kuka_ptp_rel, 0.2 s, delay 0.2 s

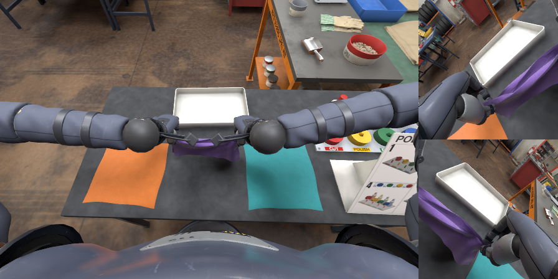R joints 82 39 -112 133 29 -79 101, 414 -95 982, 0 0 -100, 99 11 0, 0, tips 15 35 124, 17 50 125, 7 45 63, -10 43 56, -22 42 51. L joints 74 45 -104 133 27 -78 91, 417 113 981, 0 0 -100, -99 14 0, 0, tips 16 -39 123, 16 -54 124, 7 -45 63, -10 -43 56, -22 -41 51. Torso joints 809. Base. Head 0 60. Camera 117 0 1504, 50 0 -87, 0 -100 0

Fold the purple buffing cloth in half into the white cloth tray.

R: PTP_REL {A1 0.88, A2 0.07, A3 0.77, A4 -1.82, A5 1.75, A6 1.47, A7 -1.72}
L: PTP_REL {A1 0.91, A2 -0.53, A3 0.94, A4 -1.87, A5 2.06, A6 0.59, A7 -1.01}
